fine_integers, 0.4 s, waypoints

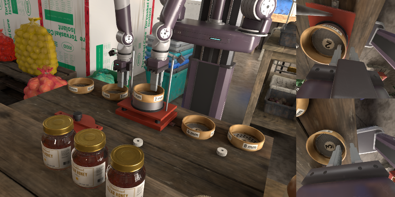R 283 -296 805, 0 0 -100, -100 1 0, 28. L 347 -84 871, 0 0 -100, -100 0 0, 28. Base. Camera 1164 325 1241, -80 -43 -42, -51 86 9
28339,-29627,80485,-22082,22320,40,2840,34723,-8351,87121,22254,-22166,-66,2830,0,0,0

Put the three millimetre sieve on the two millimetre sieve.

28404,-29653,79024,-22084,22312,22,40,34731,-8339,87121,22245,-22155,-87,2830,-3,0,5
